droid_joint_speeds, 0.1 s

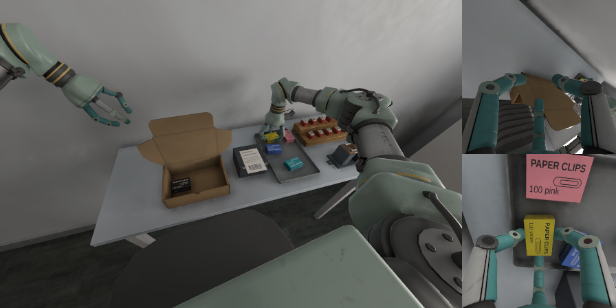R joints 87 49 -98 67 -117 95 19, 576 -416 28, 0 0 -100, -87 50 0, 48, tips 0 -32 146, 28 16 146, -27 16 146. L joints 97 27 -78 52 -108 114 -42, 640 161 239, 0 -45 -89, 83 -49 25, 50, tips 0 33 147, 29 -16 147, -28 -16 147. Torso joints 313. Base. Head -20 48. Camera 101 -28 545, 62 -23 -75, -35 -94 0

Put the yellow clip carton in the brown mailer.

[0.02, 0.02, 0.00, 0.04, -0.01, 0.02, 0.01, 0.78, 0.000, 0.000, 0.000, 0.000, 0.000, 0.000, 0.001, -0.002, -0.010, 0.00, 0.00, 0.00, 0.00, 0.00, 0.00, 0.00, 0.65, 0.000, 0.000, 0.000, 0.000, 0.000, 0.000, 0.000, 0.000, 0.000, 0.000, 0.000, 0.000, 0.00, 0.00, 0.00]
